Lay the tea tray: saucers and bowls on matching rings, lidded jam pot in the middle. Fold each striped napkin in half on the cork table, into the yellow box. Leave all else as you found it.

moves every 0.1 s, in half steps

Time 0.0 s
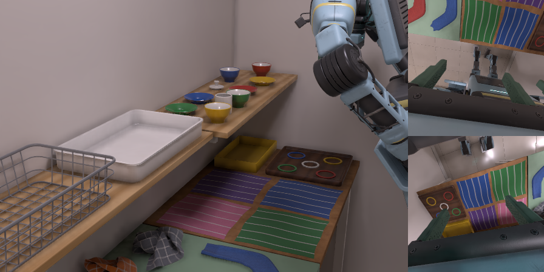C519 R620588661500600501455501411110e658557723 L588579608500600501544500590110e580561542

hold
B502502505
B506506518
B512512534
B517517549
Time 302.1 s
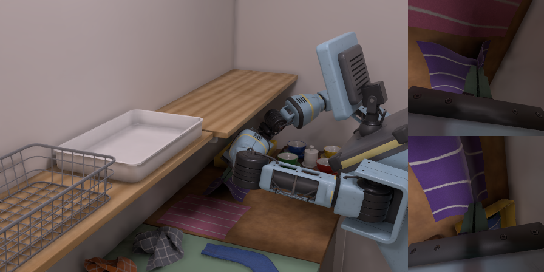C519 R541693733444582515425443533002e643630746 L520694688456580541425442533002e535643590

R503458496511498525500 L502456498513500525500
R501450494509500523500 L501452496509500523500
R501448496509500521500 L501448496509500521500
R504450498508500519500 L504450498508500519500
R505460495508500515500 L505458495506500515500
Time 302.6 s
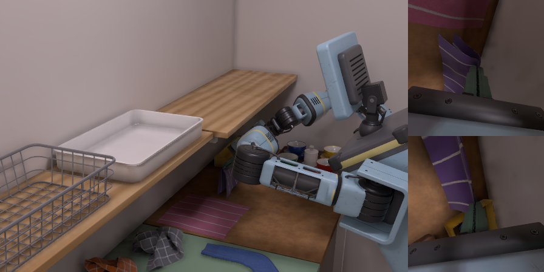C519 R542680732428566521439425526002e651629748 L521681687441564549440425526002e535637586

R509476495505500509500 L509474495503500510500
R513500494500500500500e513514508 L513500494500500502500
R519520492497500492500 L519522492497500492500
R525536491494500487500 L525538489494500487500
R529540488494500485500 L529540488494500485500
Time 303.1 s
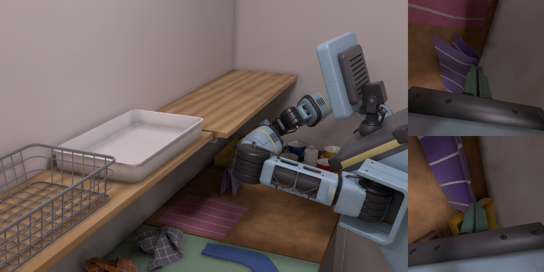C519 R546681730429567521438426527002e654631749 L526682685442565548439426527002e534638586

R532542486494500483500 L532540486492500483500
R536540485492500483500 L534540486492500483500
R538538485492500483500 L536538485492500483500e498510500
R536538485492500483500 L536538485492500483500e498510498
R536536483492500481500 L538536485492500481500e498510498
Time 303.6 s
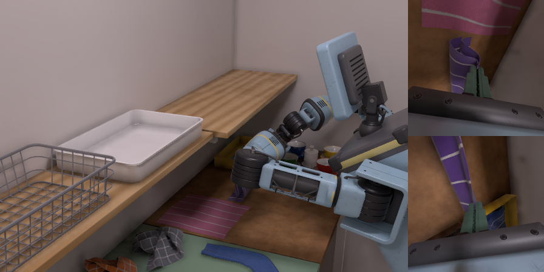C519 R556692726440579516427439531002e656633750 L535693681453577543428438532002e534641586

R538534483491500477500 L538536483491500477500
R540534483491500475500 L540536483491500475500
R538532483491500475500 L538532483489500475500
R536530485491500477500e494496497 L536530485489500477500
R533526488491500479500 L533526488491500479500
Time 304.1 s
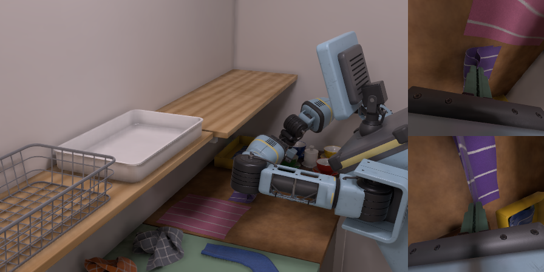C519 R566701721459591509416459536002e655633750 L546702676471589535417459536002e533646586

R523516491494500485500 L521518489494500487500
R511508495497500492514 L509508495497500494514
hold
L502500500500500498500
L500500500
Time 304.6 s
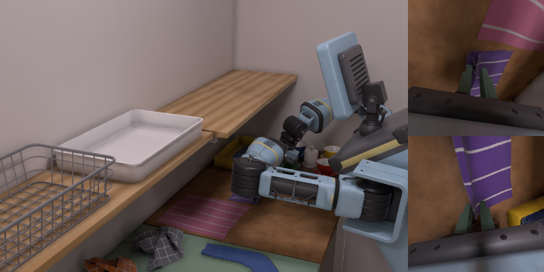C519 R569703720466594506413466537016e655633750 L549705675477592533414466537016e533648586

R498500500500500500514 L498500500500500500514
L500500500
R500500500
hold
R500500500500500500510 L500500500500500500510
